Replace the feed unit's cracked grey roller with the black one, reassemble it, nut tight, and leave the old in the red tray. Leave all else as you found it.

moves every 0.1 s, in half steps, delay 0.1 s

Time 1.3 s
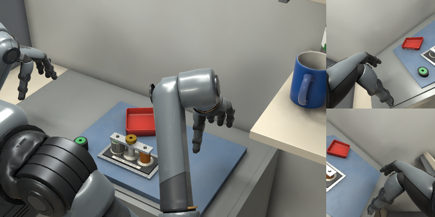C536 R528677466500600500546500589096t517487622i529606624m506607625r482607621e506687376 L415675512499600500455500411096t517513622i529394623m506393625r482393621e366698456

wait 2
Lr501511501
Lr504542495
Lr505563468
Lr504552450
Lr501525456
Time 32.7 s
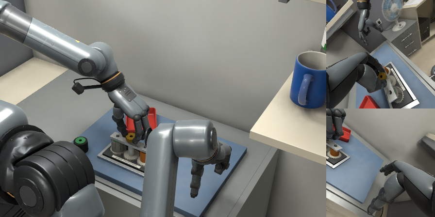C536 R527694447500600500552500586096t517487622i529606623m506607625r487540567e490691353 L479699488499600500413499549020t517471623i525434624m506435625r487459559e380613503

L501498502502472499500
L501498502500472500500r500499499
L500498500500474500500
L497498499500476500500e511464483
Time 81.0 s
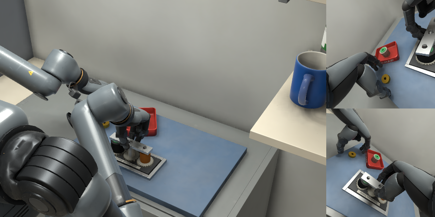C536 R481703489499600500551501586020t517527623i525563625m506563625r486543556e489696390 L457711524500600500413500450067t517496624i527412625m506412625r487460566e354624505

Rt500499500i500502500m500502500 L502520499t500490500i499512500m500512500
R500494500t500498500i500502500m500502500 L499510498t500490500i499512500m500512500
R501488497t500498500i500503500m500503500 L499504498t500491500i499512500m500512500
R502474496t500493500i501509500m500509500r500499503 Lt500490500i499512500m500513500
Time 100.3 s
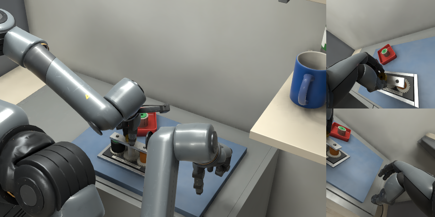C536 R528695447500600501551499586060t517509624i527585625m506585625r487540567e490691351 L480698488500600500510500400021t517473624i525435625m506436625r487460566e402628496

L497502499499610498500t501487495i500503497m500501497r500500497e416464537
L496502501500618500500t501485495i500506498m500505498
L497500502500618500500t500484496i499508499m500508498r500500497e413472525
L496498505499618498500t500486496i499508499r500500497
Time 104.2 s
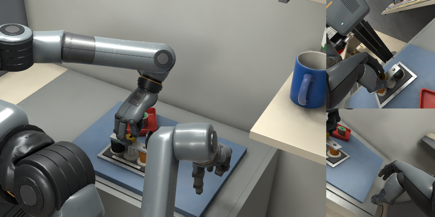C536 R528695447500600500551499586060t517509624i527585625m506585625r487540567e490691351 L480699489500600500563500578020t518472624i525435624m506435624r486457556e416632485

L499496498498458501500t500501500m500499500
L500496500500430500500t500501500i500498500m500498500
L498498501499406498500t500502500i500498500e417492563
L498498501499392498500t501502500i500497500m500497500
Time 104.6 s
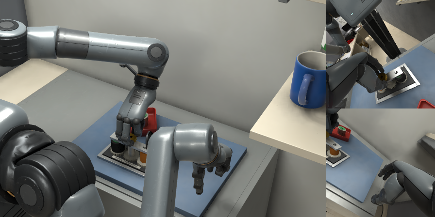C536 R528695446500600501551499586060t517509624i527585625m506585625r487540567e490690351 L480698488500600501536500593024t517474624i525433624m506433624r486457556e409631490

L497498502497384499500t501502500i500498500e390474559
L497498499499384498500t500502500r500501502
L497498499499392498500m500499500r500502506
L500498500499404498500r500501505e437436513
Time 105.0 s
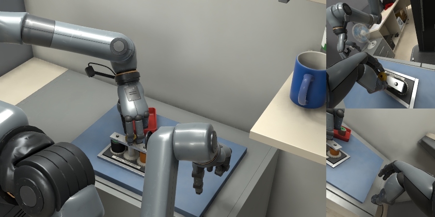C536 R527695447500600501551499586060t517509624i527585625m506585625r487540567e490691351 L479698488499600501453499589029t518476624i526430624m506430624r486457557e387625502

L500498500499422498500i500499500r500501505
L500500500501446497500r500501504
L499502498501466497500
L500500500499472498500e510448486
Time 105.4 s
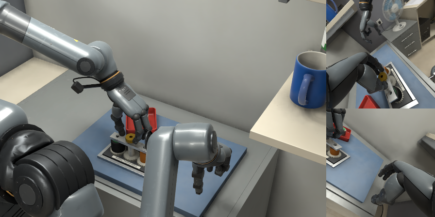C536 R527695447500600500551499586060t517509624i527585625m506585625r487540566e490690351 L479698488499600500412499548030t517477624i526430624m506430624r487459563e379612503

L500498500500472500500r500500502
L501498502502472499500
L499500498500474500500e517460482
L498500497498474501500e477520513
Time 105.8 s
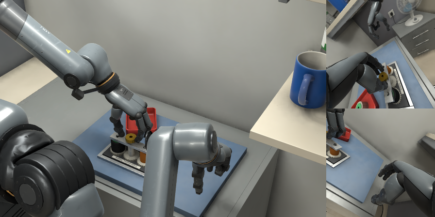C536 R528695447500600500551499586060t517509624i527585625m506585625r487540566e490690351 L479698488500600500404500528031t517477624i526430624m506430624r487460566e383598499

L497502499498470501500
L497502502500454500500
L500502500500436500500
L503500501499424498500e484566516
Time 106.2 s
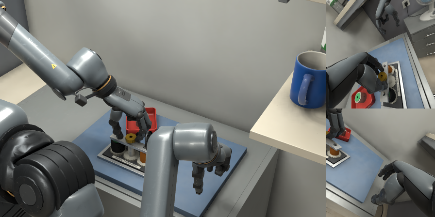C536 R527695447500600500551499586060t517509624i527585625m506585625r487540567e490690351 L479698488499600500400499503031t517477624i526430624m506430624r487460566e377606503

L503498501499410498500
L503500498500392500500e544538497
L502500499500384500500
L503500498503382501500e591524475
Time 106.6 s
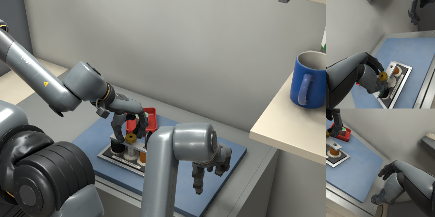C536 R527695447500600501551499586060t517509624i527585625m506585625r487540567e490691351 L479698488500600499421499438031t517477624i526429624m506430625r487460566e379619504

L503502498501382502500
L502502499501384502500e591532461
L499502498499402503500
L499502496499428503500
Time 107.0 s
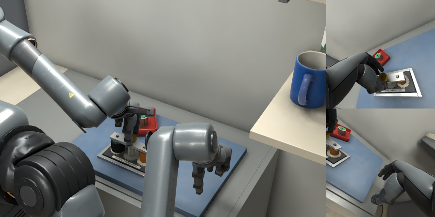C536 R528695447500600501551499586060t517509624i527585625m506585625r487540566e490691351 L480698488501600500498500400031t517477624i526429624m506430625r487460566e398625498

L499502498501458502500
L500502500501486502500
hold
L499500498
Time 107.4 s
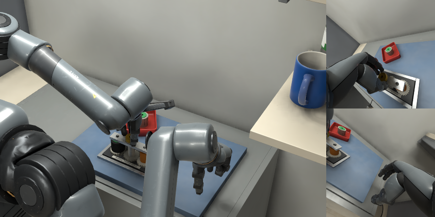C536 R528695447500600500551499586060t517509624i527585625m506585625r487540566e490690351 L480698488500600500533500405031t517477624i526429624m506430625r487460566e405629494

Lt499497500i500501500m500502500
L500500500500506500500t499492500i499507500m500507500
L500500500500514500500t500488500i499511500m500511500
L498500501500536500500t500495500i499510500m500505500e478480514
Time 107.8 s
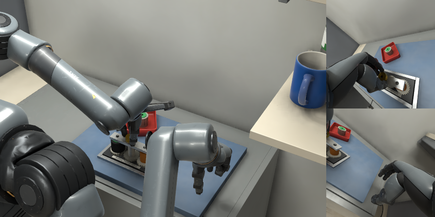C536 R528695447500600501551499586060t517509624i527585625m506585625r487540567e490690351 L480698488500600500529500404023t516473624i525433625m506434625r487460566e405629494

L498500501499564498500t500496499i500502500m500501500
L497502499499588498500t501489497i500504498m500502498r500500499
L497502499500608500500t502482495i499507497m500506497r500500497e421466536
Re501502502 L498500501500616500500t502480494i499510497m500508497
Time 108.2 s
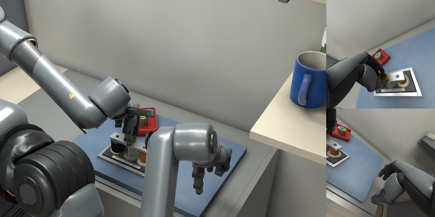C536 R528695447500600501551499586060t517509624i527585625m506585625r487540567e489690351 L480698488500600500477500403021t517472624i525433625m506436625r487460566e396625499

L498500501500618500500r500500497e411472526
L497500499500618500500r500500497
L497500499499618498500i499511497m500508497e444458506
L498498501499590498500t501483495r500500497
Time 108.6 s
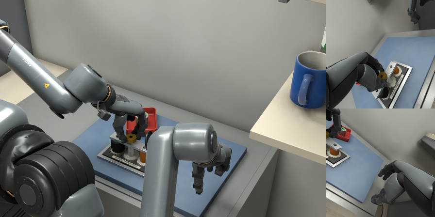C536 R528695447500600501551499586060t517509624i527585625m506585625r487540567e490691351 L479699488499600501410500457019t517470624i525433625m506436625r487460562e378618504

L498498501499552498500
L498498501497532499500r500499497
L498498501498528501500
L500498500500528500500
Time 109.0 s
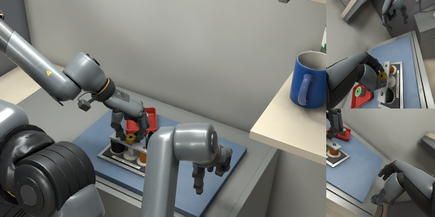C536 R528695447500600501551499586060t517509624i527585625m506585625r487540567e490691351 L479699488500600500400500496019t517470624i525433625m506436625r487459559e376610504

L500498500500528500500r500499498
L498498501500528500500t501485495i499511497m500507497
L499496503500528500500t501484495m500508497r500499499e535452474
L501496504503530501500t501483495
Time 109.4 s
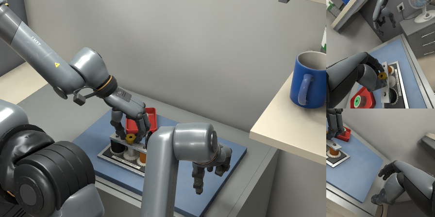C536 R528695447500600500551499586060t517509624i527585625m506585625r487540566e490691351 L479699488500600500402500518019t517470624i525433625m506436625r487458556e381601500

L500498500503534501500
L499498498500536500500e476570528
L498498501500538500500
L498498501500538500500t501486496i499510497m500506497
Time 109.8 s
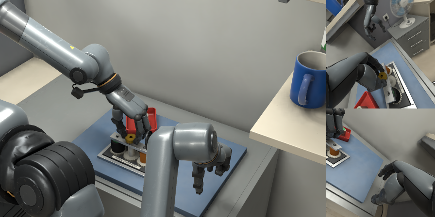C536 R528695447500600501551499586060t517509624i527585625m506585625r487540567e490691351 L479699488500600500410500543019t517470624i525433625m506436625r486457556e380607502

L499498498500538500500t501487496
L499498498501552502500t501488497i499509498e518552502
L498498501501582502500m500506498e545556492
L498500501500606500500
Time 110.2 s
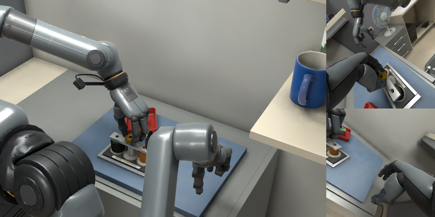C536 R528695447500600501551499586060t517509624i527585625m506585625r487540567e490691351 L479699488500600500431500573020t517471624i525433625m506436624r486457556e380620504

L500500500500616500500t501485496i499510497m500507498e598546463
L499500498503618501500t501484495i499511497m500508497
L499498498503620501500t502483495e614516433
L497498499503610501500
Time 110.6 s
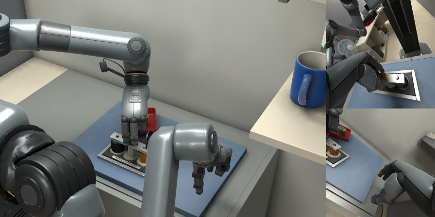C536 R528696447500600500551499586060t517509624i527585625m506585625r487540566e490691351 L480699488501600499510501599020t516471624i525434625m506436625r486457556e399630497

L497498499503586501500
L498498501503558501500
L497498502503528501500
L497498502503508501500
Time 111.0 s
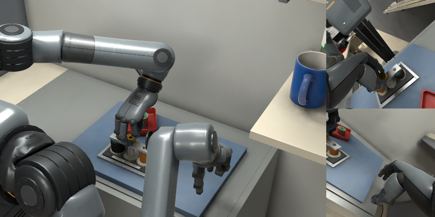C536 R528695447500600500551499586060t517509624i527585625m506585625r487540566e490691351 L480699488501600499562501578019t516471624i525434625m506436624r486457556e415632485

hold
hold
L498498504501492502500t501489497i500506498m500505498e500492500
L497498502501482502500t500498500i500501500m500501500
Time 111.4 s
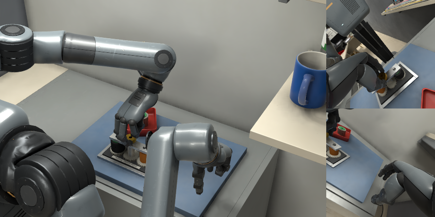C536 R528695447500600501551499586060t517509624i527585625m506585625r487540567e490691351 L480699488500600499563501578019t516471624i525434625m506436625r486457556e416632485

L497498502503456501500t500501500i500499500m500499500
L497496502502430499500t501501500i500498500m500498500
L497496502499406498500t501501500i500497500m500497500e417488563
L497496502499388498500t501501500i500497500m500497500
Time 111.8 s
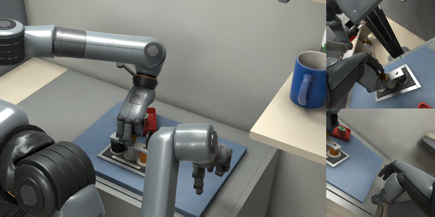C536 R528695447500600501551499586060t517509624i527585625m506585625r487540566e490691351 L480698488500600500528500596024t515474624i525432625m506435625r486457556e409631490

L497498502498382501500t501504500i500496500m500495500r500501503e386476560
L496498501497382499500i500498500r500502506
L497498499499392498500t501502500r500502507e409448529
L499498498499404498500i500501500r500501506
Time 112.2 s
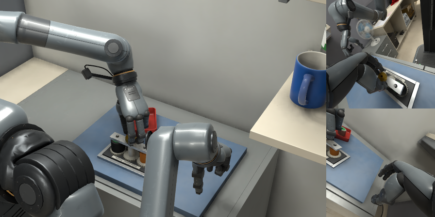C536 R527695447500600501551499586060t517509624i527585625m506585625r487540566e489690351 L479698488499600500446499584032t516478624i526429625m506430625r487459561e387626502

L500498500499420498500r500500504
L499498498498446497500r500500503e487436494
L499500498499464498500
L500500500502470499500
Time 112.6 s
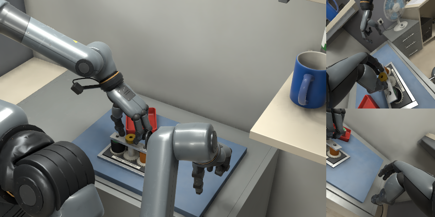C536 R528695447500600501551499586060t517509624i527585625m506585625r487540566e490691351 L479698488500600500411500546031t517477624i526430625m506429625r487460566e379612503

L500500500502472499500
L500498500499474498500
L499498498497474499500e522452476
L499500498498474501500e491500501
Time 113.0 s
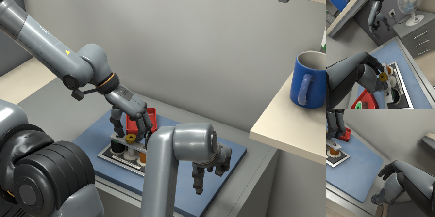C536 R528695447500600500551499586060t517509624i527585625m506585625r487540567e490690351 L479698488500600500404500527031t517477624i526430625m506429625r487460567e383600499

L497502499500472500500
L497504502500458500500
L499502498500438500500
L502500499500422500500e476570521
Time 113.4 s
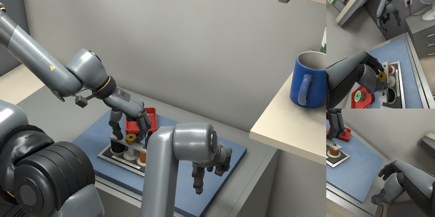C536 R528695447500600501551499586060t517509624i527585625m506585625r487540566e490691351 L479698488499600500400499499031t517477624i526430625m506429625r487460567e378605502

L503498501500408500500
L504500499500394500500e544538497
L502500499502386499500
L502500499502384499500e584526478
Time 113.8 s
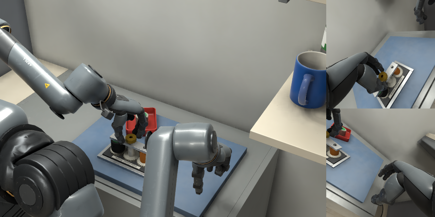C536 R527695447500600500551499586060t517509624i527585625m506585625r487540566e490690351 L479698488500600499427499432032t517477624i526429625m506429625r487460567e379618504

L502502499500380500500
L502502499501382502500e593532462
L501504497499400503500
L501504497499426503500
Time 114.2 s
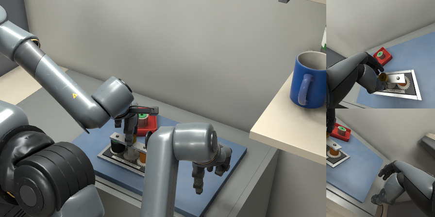C536 R528695447500600501551499586060t517509624i527585625m506585625r487540567e490691351 L480698488501600500505500400031t517477624i526430625m506429625r487460567e397625498

L499504498499456503500
L499500498501482502500
hold
hold
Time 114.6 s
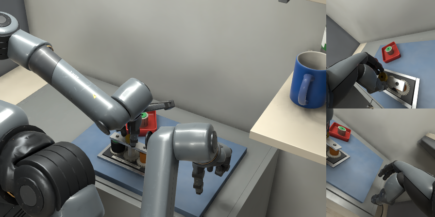C536 R528695447500600501551499586060t517509624i527585625m506585625r487540567e490691351 L479698488500600500533500406031t517477624i526430625m506429625r487460567e405629494

hold
hold
L500502500
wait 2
L500500500500508500500t500497500i500502500m500502500
